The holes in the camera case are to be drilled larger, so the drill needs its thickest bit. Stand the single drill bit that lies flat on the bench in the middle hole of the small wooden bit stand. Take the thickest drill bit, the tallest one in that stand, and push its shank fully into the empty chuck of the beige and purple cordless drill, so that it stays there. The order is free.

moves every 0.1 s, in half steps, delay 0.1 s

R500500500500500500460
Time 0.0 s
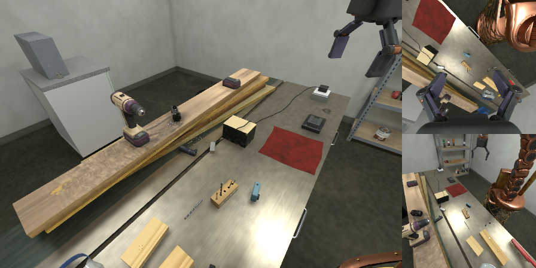C539 R573539347500600500509500400096e587481291

R492508498502498496460
R478522496505494489460
R461538492507492481460
R447550492510490476460
R437564489511488473462
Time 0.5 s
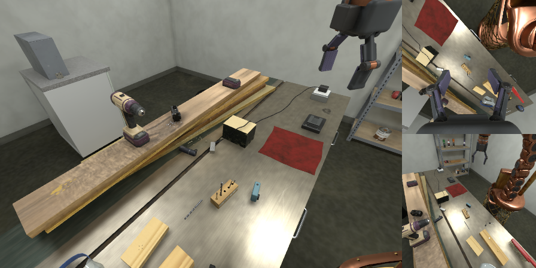C539 R566546346512599505515503401069e576483287

R430568489512486475500
R429572487512488475500
R427572489514488474500
R427574489514486474500
R427574489511486473500e397566468
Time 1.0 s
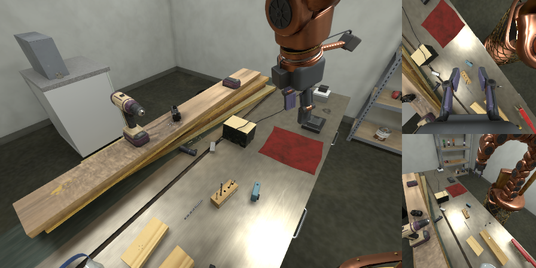C539 R548566343535592518527508404040e549495279

R427574489512488475500e399572471
R428576490512488475500e406578471
R431578491510486476500e414582476
R431580491510486476500
R431580491510486476500
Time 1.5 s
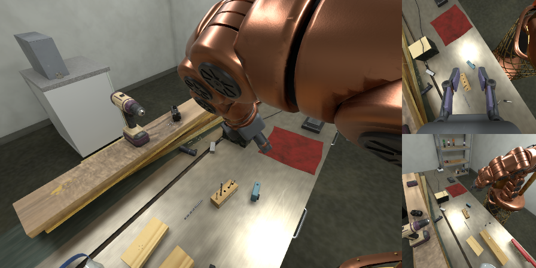C539 R529586340553578532540509409040e524517273

R434580491512486475500
R438584494512488475500
R439586495510488476500
R447582497509488477500
R460572498507490481500
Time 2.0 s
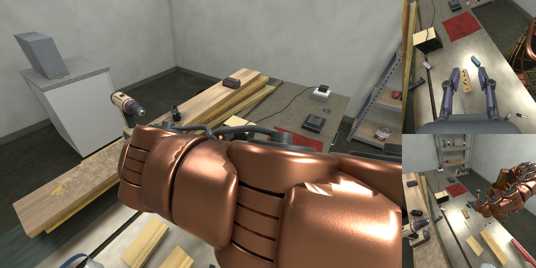C539 R513608338566560546552507415040e508542273

R467562501506492484500
R471562503506492484500
R476564504509490482500e468570517
R480562506511488481500e458568509
R487558506509490477500e464566507
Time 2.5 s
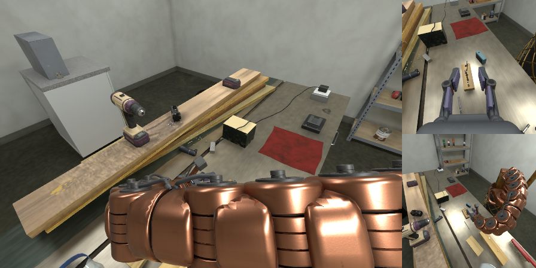C539 R506625339571543556561504420040e499561278

R496550508507490478500e470562506
R500536507506492484500e478544500
R501520504505492489500
R501508502504496495500
R503502501
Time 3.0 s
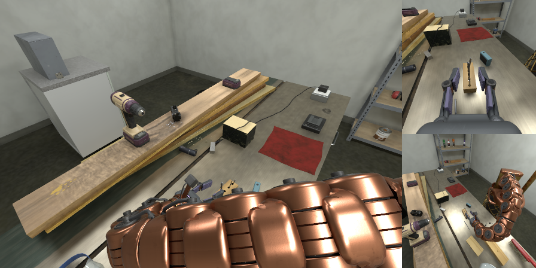C539 R505633340572531563566499425040e494572278

hold
hold
R511508512500500500488e495498503
R524514525500500500481e492496510
R531516528e497500514
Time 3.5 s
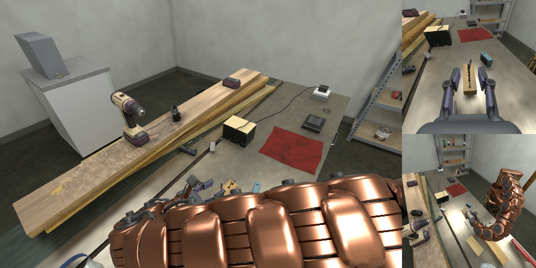C539 R508634343572530562566499425033e494572279

R528514524501500502487e505500511
R524508522
R517504518
R510502508
hold
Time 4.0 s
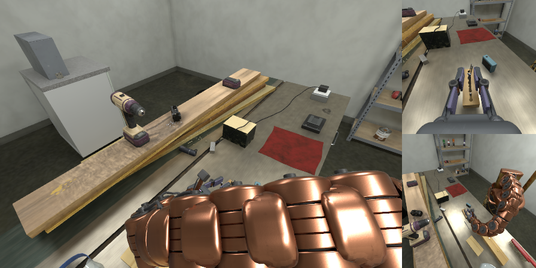C539 R514636348572530563566500425020e495572282

R500500500
R501500502500500500480
hold
hold
hold
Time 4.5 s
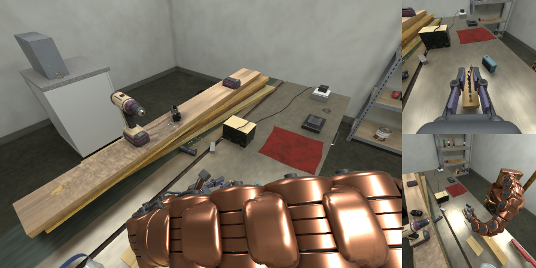C539 R514636348572530563566500425009e495572282

hold
hold
hold
hold
hold
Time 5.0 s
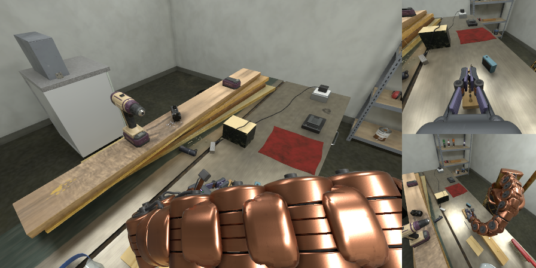C539 R514636348572530563566500425004e495572282

hold
R500492500
R500484500
R500474500
R500468500
R500464500
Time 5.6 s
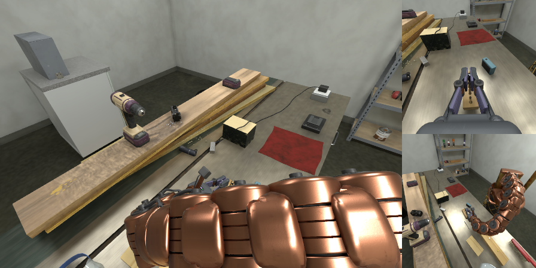C539 R514632348572531563566500425004e495568280

R497464499
R497472499
R499482498
R500490500
hold
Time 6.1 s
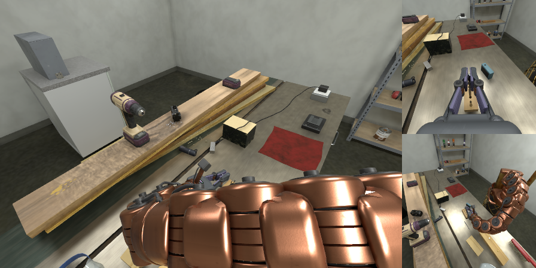C539 R514625348572530563566500425004e496564278

hold
hold
R500486500
R500472500
R500456500498506508500
R497450499501510519500
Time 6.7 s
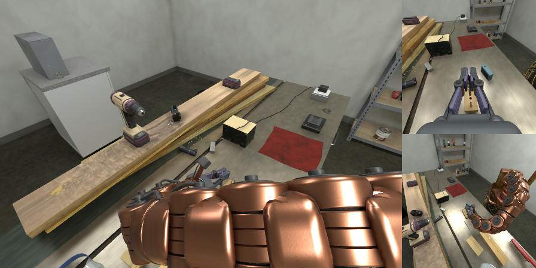C539 R514622348572531562565500424004e497559278

R496452501501514526500
R489462502501518531500
R482468505501520533500
R478470507501518533500
R477474508499518534500
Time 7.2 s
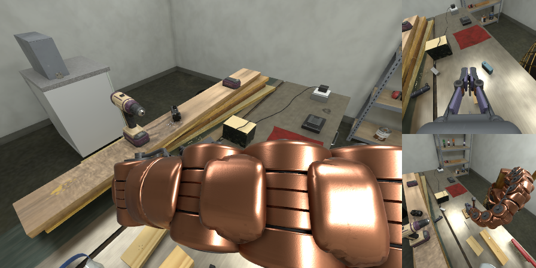C539 R511610348570550552551516416004e501543283

R472476509499518534500
R469480511499518534500
R469482511501518533500
R470484513501518533500
R467484512500518536500
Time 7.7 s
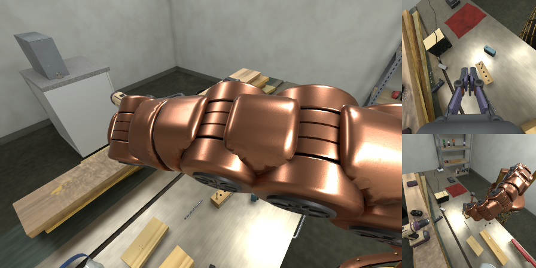C539 R503605351559570541529529409004e506532292

R466486513500518536500
R466486513501518533500
R466488513501518533500
R466488513500518536500
R463488513500518536500
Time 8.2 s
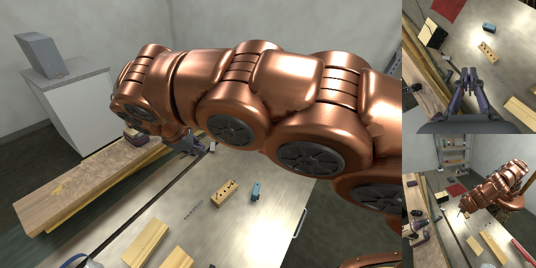C539 R494601355541586532503534406004e511525299

R461488514500518536500
R462488516502516535500
R462488516502516535500
R462488516500518536500
R461490517500518536500
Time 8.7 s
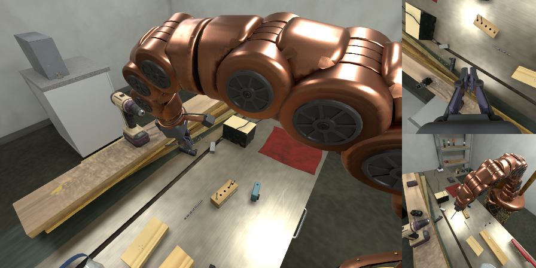C539 R484598358517595528477531408004e517521305

R463490517500518536500
R463490517503518537500
R465490519503518537500
R463492517502518535500
R466496518500518536500
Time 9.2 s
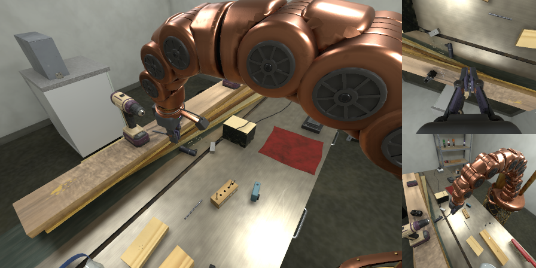C539 R474596363491596527453520414004e523518308

R471496517500518536500
R477496516502516535500
R482498512501516531500
R488498508501512526500
R491498504501510519500
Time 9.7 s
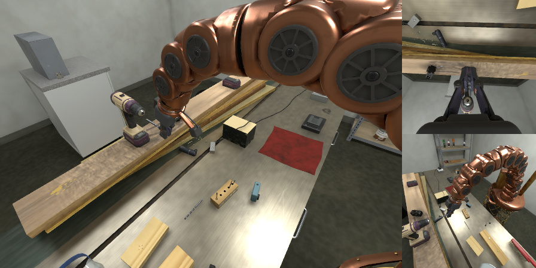C539 R468595368468590531437504423004e529516310

hold
hold
hold
R494496506
R489494512
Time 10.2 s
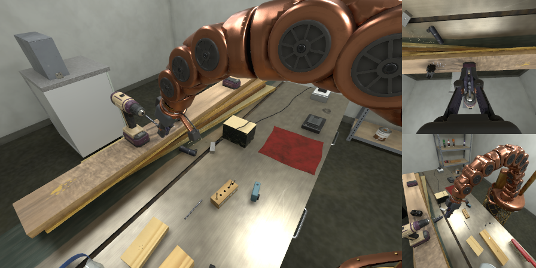C539 R466594368464588532434500425004e530516311

R487496513501500502500
R488498511
R489498509
R491498508
R494498506
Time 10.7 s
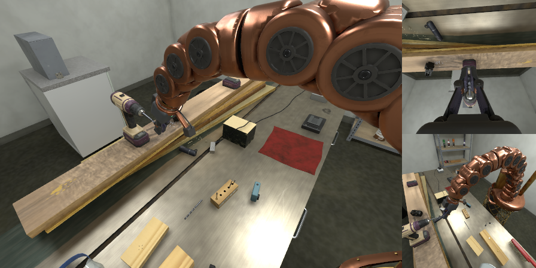C539 R464594371464588532434500425004e528518313

R495500503
R497502502
R497502502
R498502501
R498502501499500498500
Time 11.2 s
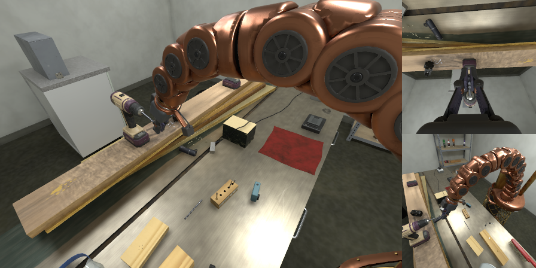C539 R463594372464587532434500425004e527519313

R498494501493500493500
R498488501487500487500
R500492500491500489500
hold
hold
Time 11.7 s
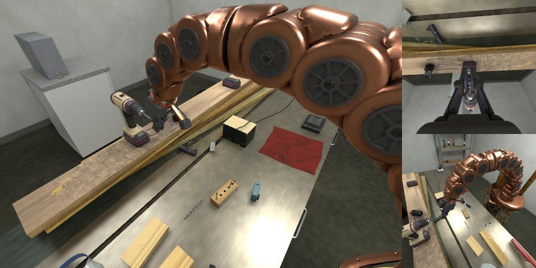C539 R462593372470591527434500425004e524520316

hold
R497492502494500494500
R494488506489500488500
R488490511491500489500
R486496512494500494500
R486498512
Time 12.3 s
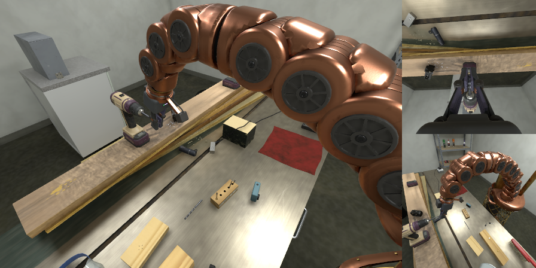C539 R461590374476595521434500425004e519525321

R489504509
R491498508500500500500
R493496507499500498500
hold
hold
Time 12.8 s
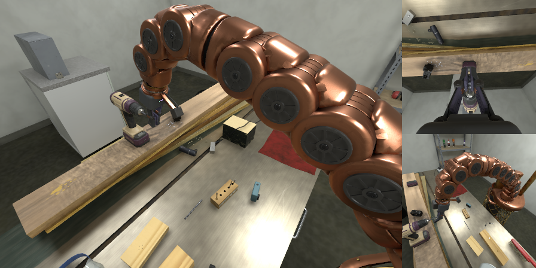C539 R458590376477595520434500425004e517529324

hold
hold
R499500498500500500518
hold
R500500500
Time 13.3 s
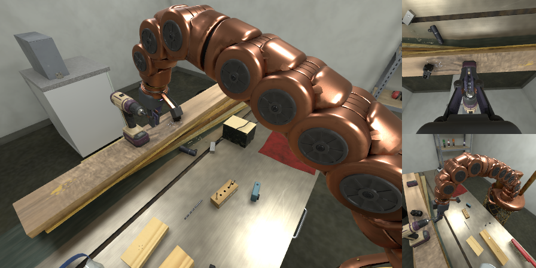C539 R458590376477595520434500425009e517529324

hold
hold
hold
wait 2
R509500492
R521500481
